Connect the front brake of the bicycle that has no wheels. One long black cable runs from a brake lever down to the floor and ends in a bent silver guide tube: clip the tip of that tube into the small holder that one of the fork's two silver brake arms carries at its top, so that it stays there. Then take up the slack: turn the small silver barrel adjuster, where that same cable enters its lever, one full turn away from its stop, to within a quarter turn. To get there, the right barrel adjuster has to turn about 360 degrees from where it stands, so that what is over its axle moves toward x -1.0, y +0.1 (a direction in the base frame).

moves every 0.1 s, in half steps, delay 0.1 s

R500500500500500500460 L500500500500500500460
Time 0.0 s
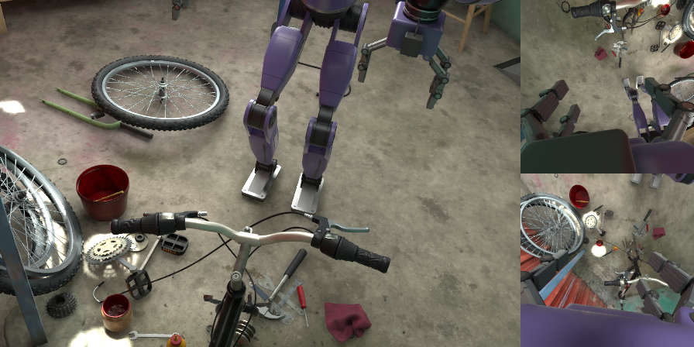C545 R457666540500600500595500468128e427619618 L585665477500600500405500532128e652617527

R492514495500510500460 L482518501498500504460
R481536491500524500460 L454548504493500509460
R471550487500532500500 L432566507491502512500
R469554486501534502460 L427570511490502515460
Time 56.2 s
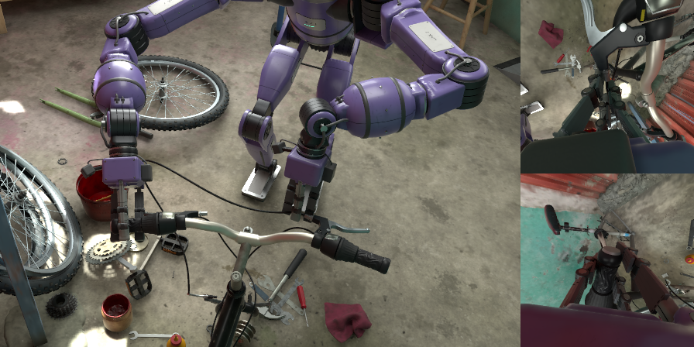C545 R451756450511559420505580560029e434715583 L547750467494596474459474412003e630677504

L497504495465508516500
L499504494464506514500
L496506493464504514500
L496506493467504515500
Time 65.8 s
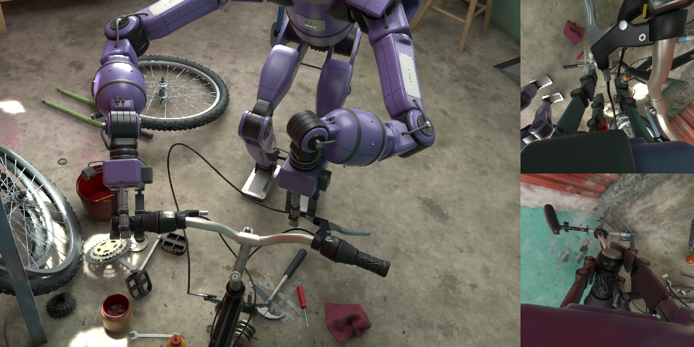C545 R451757450511559420505580560022e434715583 L547751467508600500458503410029e613718507

L497496499534500487500e462432476
L498496501533500485500e457434479
L498496501531498486500e449434481
L498496501530498487500e446440488
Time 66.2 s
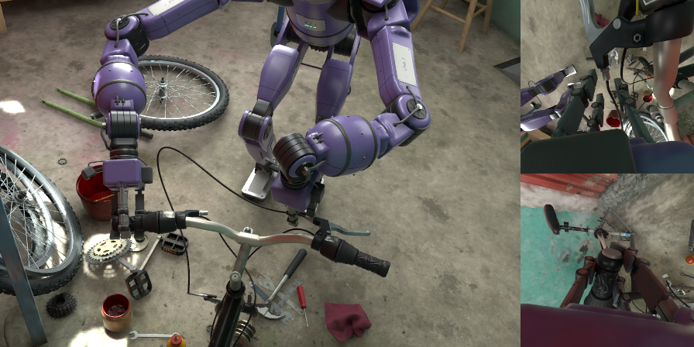C545 R451757450511559420505580560022e434715583 L547751467519595526460531414029e604704502

L500496500517498493500
hold
hold
hold
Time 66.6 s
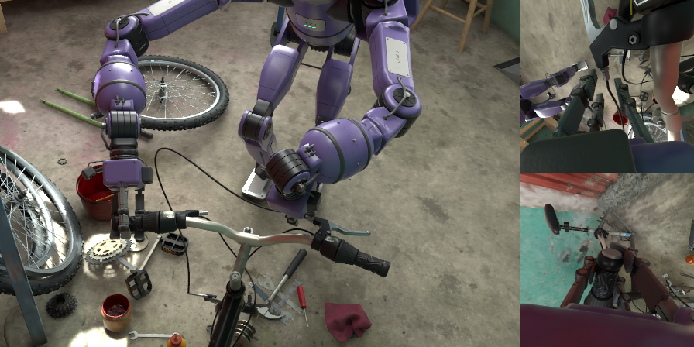C545 R451757449511559420505580560022e434715583 L547750467523590537463543417029e597696500

L500498496500500500494e497488499
L502498492e495482499
L503496494
hold
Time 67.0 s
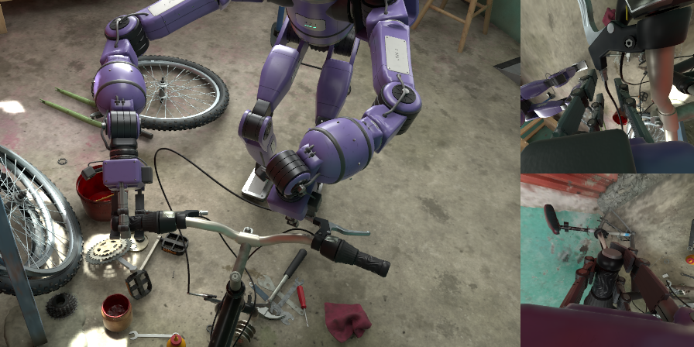C545 R451757449511559420505580560022e434715583 L547750466523590537463543417029e596694500

hold
L498500501500500500476
hold
L501498502
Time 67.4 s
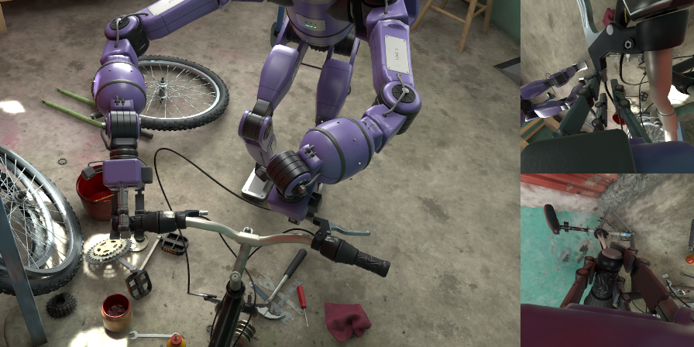C545 R451756450511559420505580560022e434715583 L547750466523590537463543418009e596694500

L500498496498502501500
hold
hold
hold
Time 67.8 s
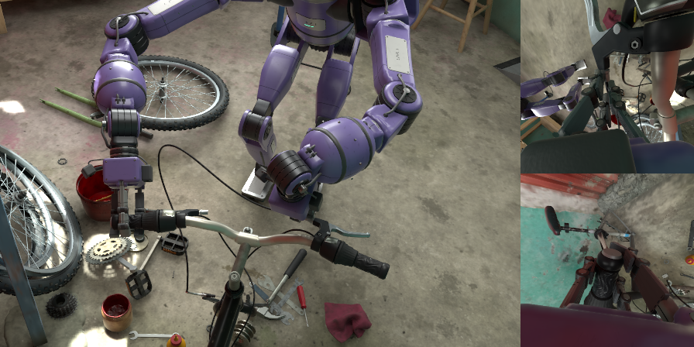C545 R451756450511559420505580560022e434715583 L548750466522591536466542416003e597694500

hold
hold
hold
L499496498489510509500e531488498
L498498497474510515500e566480498
